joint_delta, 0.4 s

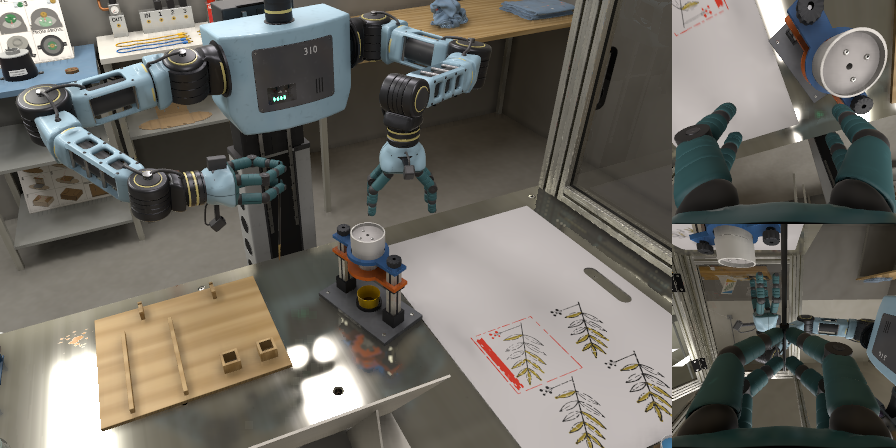R joints 72 89 -86 114 -6 58 -10, 406 -187 310, 10 99 -11, -100 10 0, 0, tips 19 -8 131, 19 9 131, -19 8 131, -19 -8 130. L joints 87 20 -82 87 -93 97 -51, 485 34 219, 0 0 -100, -47 -88 0, 100, tips 18 58 131, 19 -58 131, -19 -57 131, -19 58 131. Torso joints 721. Base. Camera 1208 -498 794, -72 39 -57, 49 87 -4

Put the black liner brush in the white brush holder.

R591352534453526413612499t500505498i500492497m500493497r500508496 L500500500500500500500501t500500500i500500500m500500500r500500500 B500500500
